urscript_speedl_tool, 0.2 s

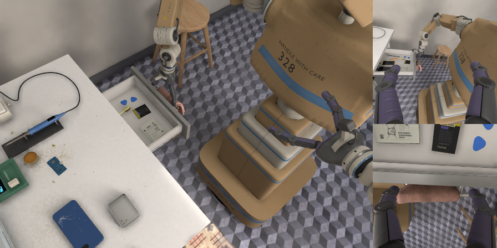R -41 1026 793, -11 99 -9, -65 -1 76, 126, tips 0 -75 146, 0 74 146. L 294 527 363, -39 31 87, 82 -30 48, 126, tips 0 75 146, 0 -74 147. Camera 1097, 5 85 52, 100 -6 0

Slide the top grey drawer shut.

speedl(in_tool([0.054, 0.002, 0.002, 0.02, 0.29, 0.01]), a=5) # right
rq_move(0) # right
set_thumb([0.000, 0.000, 0.000]) # right
set_index([0.000, 0.000, 0.000]) # right
speedl(in_tool([0.000, 0.000, 0.000, 0.00, 0.00, 0.00]), a=5) # left
rq_move(0) # left
set_thumb([0.000, 0.000, 0.000]) # left
set_index([0.000, 0.000, 0.000]) # left
